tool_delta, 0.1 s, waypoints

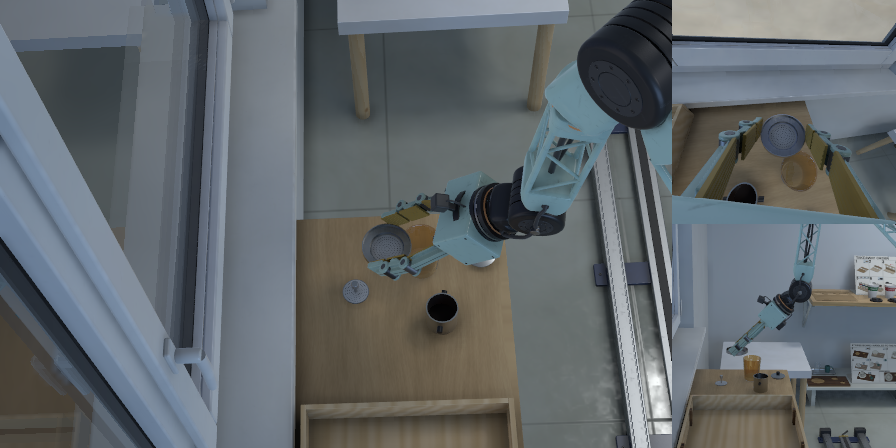R -27 1718 864, -67 72 18, 26 0 97, 84. Camera 1870, -6 88 46, 100 7 0

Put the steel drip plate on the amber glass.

R480520486501500499491
